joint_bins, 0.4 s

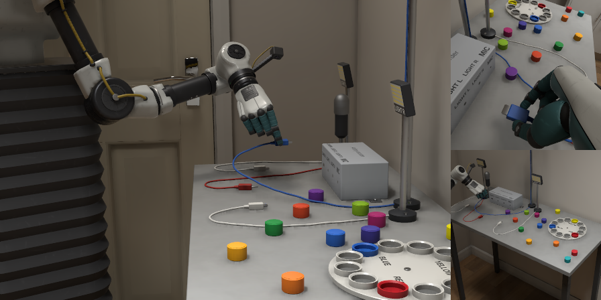R joints 12 17 90 -27 -99 119, 430 -470 928, 36 -20 -91, -48 -88 0, 8, tips 16 30 124, 16 62 125, 7 44 64, -10 41 58, -21 41 53. Torso joints 436. Base. Camera -394 -1654 1202, 49 85 -20, 86 -51 -3

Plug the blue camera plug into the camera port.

155 109 63 110 162 146 0 128 131 127 128 126 127 128 129 128 128 129 127 128 129 128 128 128 128 128
